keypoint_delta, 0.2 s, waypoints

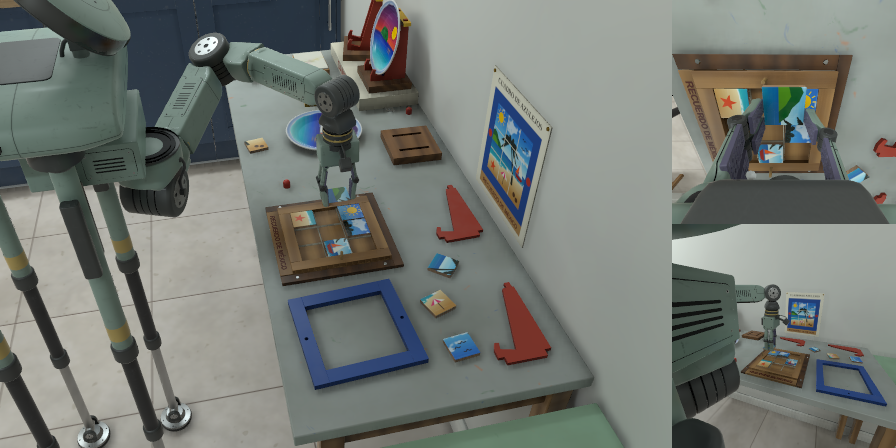R 2 882 1157, 1 100 1, 98 -1 22, 51. Base. Camera 959, 0 64 77, 100 0 0

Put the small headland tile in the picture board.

R482518484507500499490501495 B500500500
